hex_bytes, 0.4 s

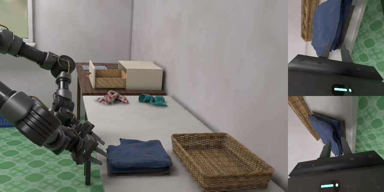R -137 599 1272, 71 57 42, -58 81 -12, 32. L -166 598 1396, 82 57 -11, -58 81 -12, 32. Base. Camera 666, 1 24 97, 100 -6 0

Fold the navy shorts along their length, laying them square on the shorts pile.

7B37327006577EF874B5C8507397006577FD783B49800800800
